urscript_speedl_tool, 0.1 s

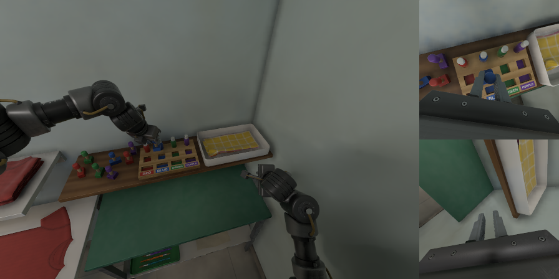R 206 559 399, 4 74 67, 4 -67 74, 18. L -239 466 519, 11 89 44, 97 0 -23, 22. Base. Head 0 41. Camera 1643, 0 66 75, 100 0 0

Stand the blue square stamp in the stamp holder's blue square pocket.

speedl(in_tool([0.000, 0.000, 0.000, 0.00, 0.00, 0.00]), a=5) # right
rq_move(212) # right
speedl(in_tool([-0.034, 0.008, 0.100, 0.00, 0.00, 0.00]), a=5) # left
rq_move(218) # left
set_base([0.000, 0.000, 0.00])
set_head([0.00, 0.00])
